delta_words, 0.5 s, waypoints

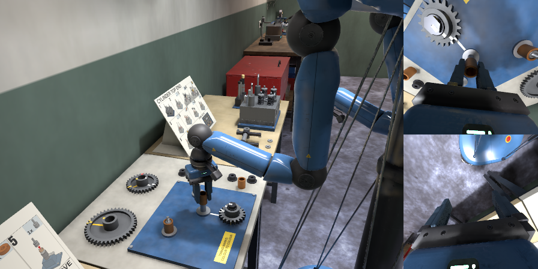R 461 589 1124, 0 100 0, -76 0 -65, 94. L -20 621 819, 0 100 0, -94 0 -35, 29. Base. Camera 697, -2 43 90, 100 4 0

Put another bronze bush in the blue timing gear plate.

L down 31 tipaway 0 close 10 B500500500
